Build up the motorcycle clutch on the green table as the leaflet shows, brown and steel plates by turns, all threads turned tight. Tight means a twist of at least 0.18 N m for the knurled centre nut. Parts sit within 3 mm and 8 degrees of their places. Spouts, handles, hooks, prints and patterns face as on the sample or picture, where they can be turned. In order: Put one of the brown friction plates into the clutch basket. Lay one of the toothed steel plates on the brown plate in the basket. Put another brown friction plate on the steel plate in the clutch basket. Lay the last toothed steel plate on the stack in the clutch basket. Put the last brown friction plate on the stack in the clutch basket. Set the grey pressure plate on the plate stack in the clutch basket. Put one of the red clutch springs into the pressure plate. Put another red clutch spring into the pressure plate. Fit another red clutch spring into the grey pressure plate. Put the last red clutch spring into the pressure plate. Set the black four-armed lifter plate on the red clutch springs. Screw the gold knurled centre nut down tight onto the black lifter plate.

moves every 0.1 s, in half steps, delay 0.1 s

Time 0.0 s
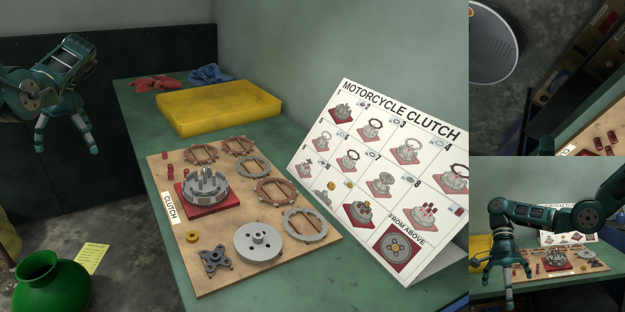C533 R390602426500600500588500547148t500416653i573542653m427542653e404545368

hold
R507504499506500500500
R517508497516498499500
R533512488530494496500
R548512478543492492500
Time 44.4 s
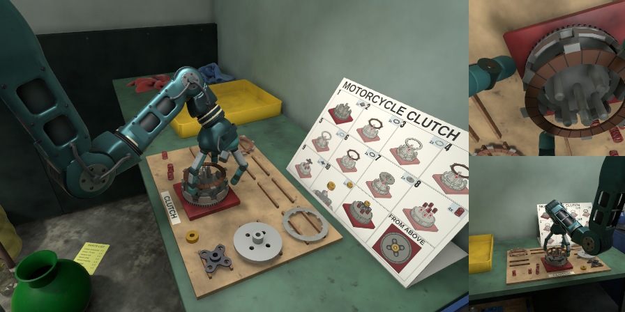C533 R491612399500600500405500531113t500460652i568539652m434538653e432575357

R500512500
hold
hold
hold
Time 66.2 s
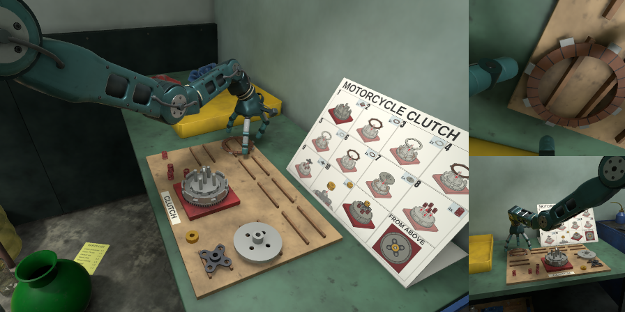C533 R512624468500600500407500463122t500462651i574542652m426543653e461563406

R500518500
hold
R500502500
hold
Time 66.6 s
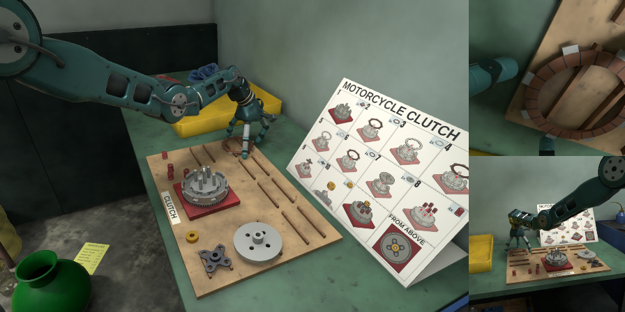C533 R512627469500600500407500463122t500462651i574542652m426543653e461563406

hold
Ri494497501m502499500
Ri494496502
Ri494496501m503498500
Ri494497501m504498500
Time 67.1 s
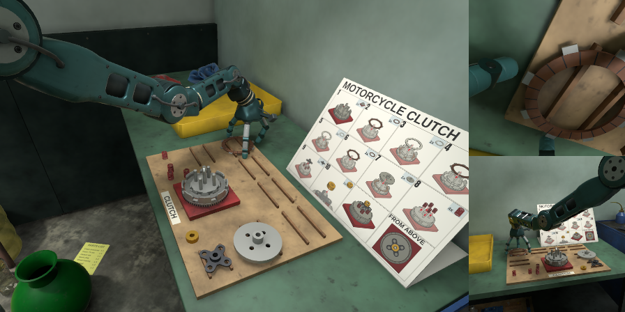C533 R512627468500600500407500463117t500462651i569540653m428541653e461563406

Ri495497501m504498501
Ri494496501m506497501
Rt500499500i493496501m508496501
Rt500499501m507496502
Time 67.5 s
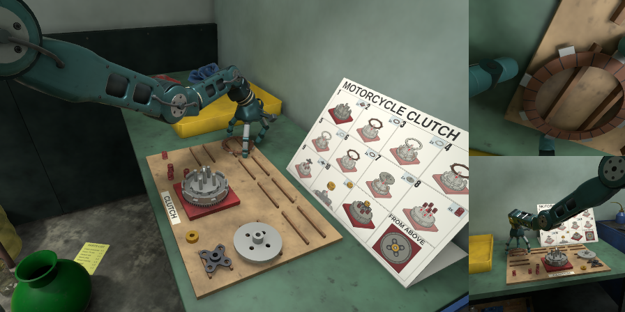C533 R512627468500600500407500463112t500462651i566538653m431540652e461563406

Rt500499501i492496502
Rt500499501
hold
hold
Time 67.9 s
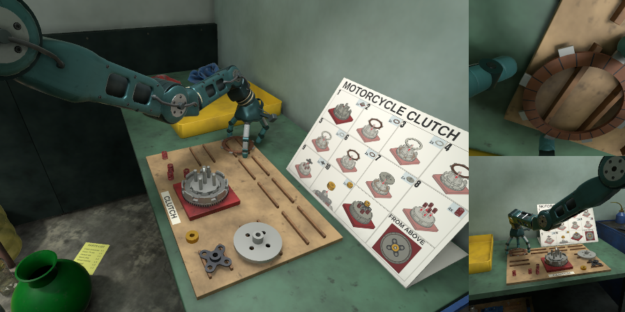C533 R512627468500600500407500463113t500461652i565538653m431540652e461563406

R500496500
R500486500e502482501
R500470500e502464501
R500454500e502452501
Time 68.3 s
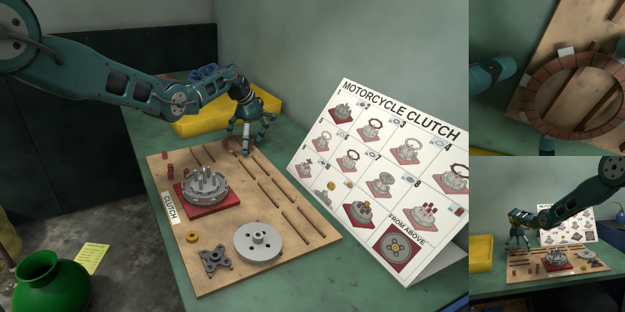C533 R512623469500600500407500463113t500460652i565537653m431540652e461559406

R498446499e501454498
R500442500e501454498
R500448500e502454501
R500454500499500502500e502454501
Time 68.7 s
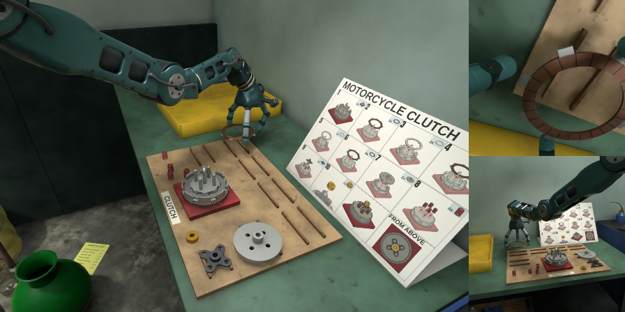C533 R512612469500600500407500463113t500460652i565537653m431540652e461550406

R500460500e502458501
R500464500e501462498
R500466500e500464497
R500472500e501462498
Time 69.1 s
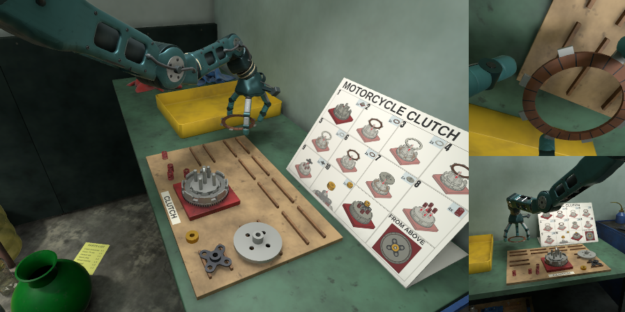C533 R512603469500600500407500463113t500460652i565537653m431540652e461541406

R500484500e500472500
R500496500e498486499
Re500498497
hold
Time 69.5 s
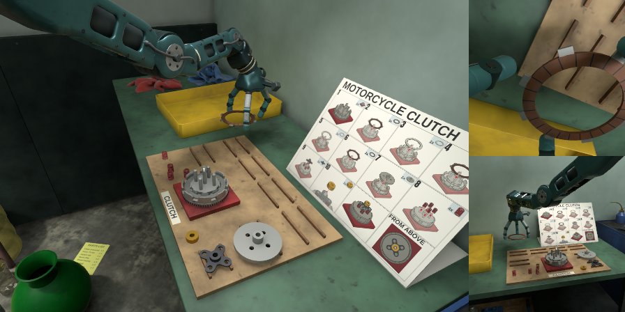C533 R512602469500600500407500463113t500460652i565537653m431540652e461537407

hold
R496496489
R493494475
R486494456500506500500
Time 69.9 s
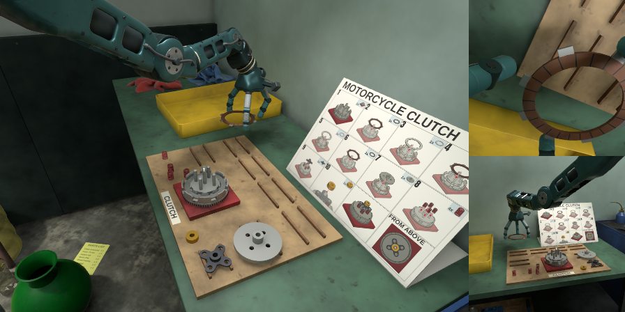C533 R512601466500600500407500463113t500460652i565537653m431540652e460541404

R480492437500512500500
R475490419500520500500
R471490405500526500500
R470494401500530500500
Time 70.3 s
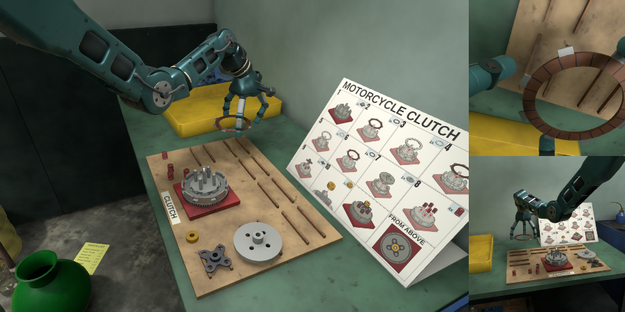C533 R507599450500600501403500476113t500460652i565537653m431540652e453556392

R470496401499530502500
R470498401499530502500
R470500401499530502500
R470500401497530500500
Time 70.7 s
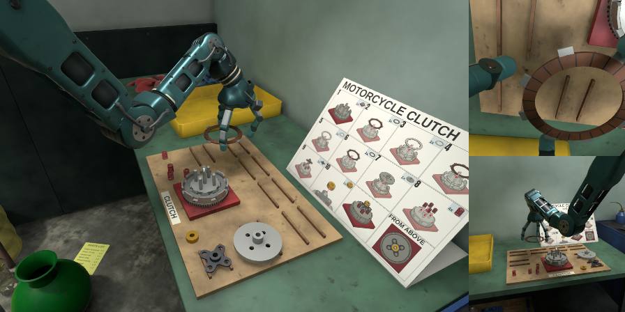C533 R500599429500600501400500498113t500460652i565537653m431540652e446566378

R471500403497530500500
R471500400499532502500
R471502403499532502500
R475514417499528502500
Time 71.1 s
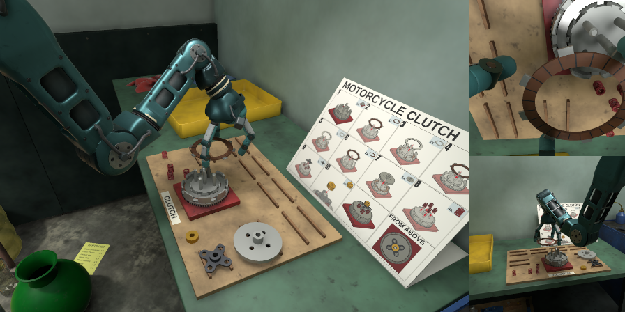C533 R493599408500600501402500521113t500460652i565537653m431540652e439572366

R482526433498522499500
R489530461498512499500
R496528486
R500518500499500502500
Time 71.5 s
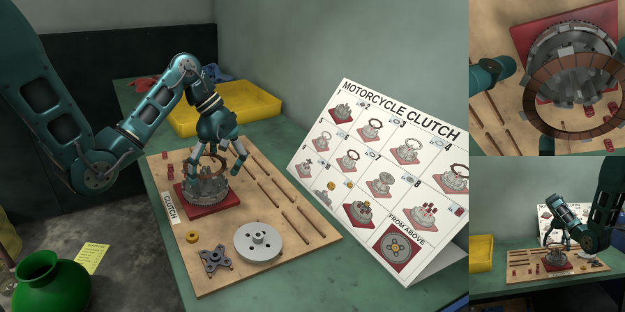C533 R491605399501600501405501531113t500460652i565537653m431540652e434574359

R502508501499500502500
hold
hold
R498508499500502500500
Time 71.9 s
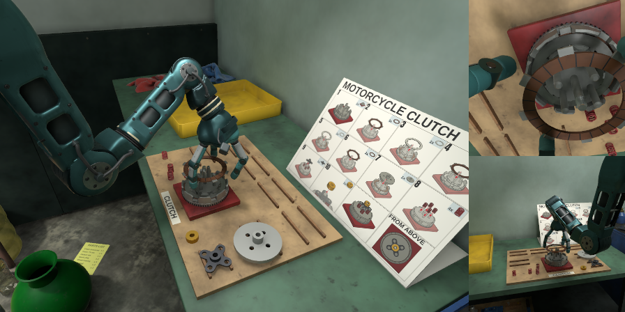C533 R491606399500600500405500531113t500460652i565537653m431540652e434574359

R497518497
R497530497500502500500
R497536497500502500500
R498532499
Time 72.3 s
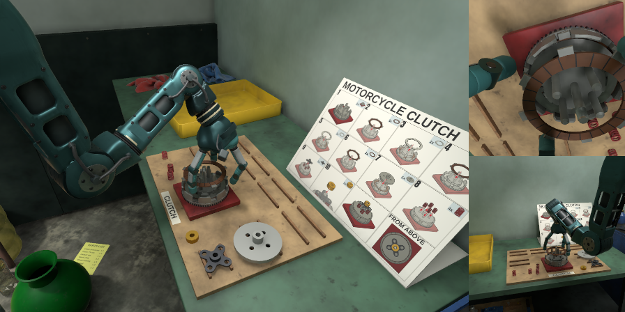C533 R490611398500600500405500533113t500460652i565537653m431540652e432575357

R498522499
R500510500
hold
hold
